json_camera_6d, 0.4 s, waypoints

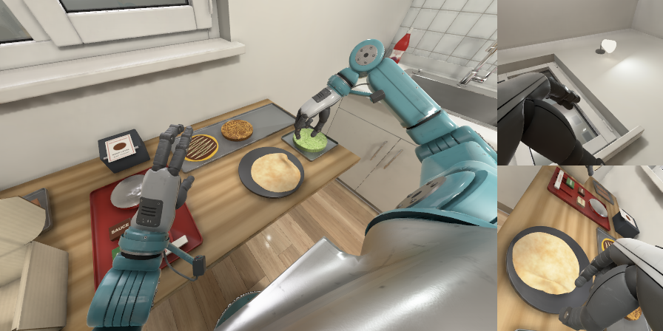R 181 -97 520, 0 67 74, -98 16 -14, 20, tips 15 22 124, 15 71 125, 6 44 74. L -120 -14 325, 10 -60 79, -14 78 61, 96, tips 15 12 123, 21 -106 124, 4 -106 125. Base. Head -34 49. Camera 444, 0 -66 -75
{"right": {"position": [0.181, -0.097, 0.520], "rotation": [0.210, 0.728, -0.653, -0.978, 0.156, -0.141], "gripper": 0.020, "thumb": [0.015, 0.022, 0.124], "index": [0.015, 0.071, 0.125], "middle": [0.006, 0.044, 0.074]}, "left": {"position": [-0.120, -0.014, 0.325], "rotation": [0.985, 0.171, 0.000, -0.136, 0.781, 0.609], "gripper": 0.096, "thumb": [0.015, 0.012, 0.123], "index": [0.021, -0.106, 0.124], "middle": [0.004, -0.106, 0.125]}, "base": [0.000, 0.000, 0.000], "head": [-0.599, 0.849]}

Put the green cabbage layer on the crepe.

{"right": {"position": [0.280, -0.171, 0.595], "rotation": [0.065, 0.743, -0.666, -0.998, 0.050, -0.041], "gripper": 0.022, "thumb": [0.015, 0.021, 0.124], "index": [0.015, 0.073, 0.125], "middle": [0.006, 0.043, 0.074]}, "left": {"position": [-0.119, -0.014, 0.325], "rotation": [0.985, 0.171, 0.000, -0.136, 0.781, 0.609], "gripper": 0.096, "thumb": [0.015, 0.012, 0.123], "index": [0.021, -0.106, 0.124], "middle": [0.004, -0.106, 0.125]}, "base": [0.000, 0.000, 0.000], "head": [-0.599, 0.850]}
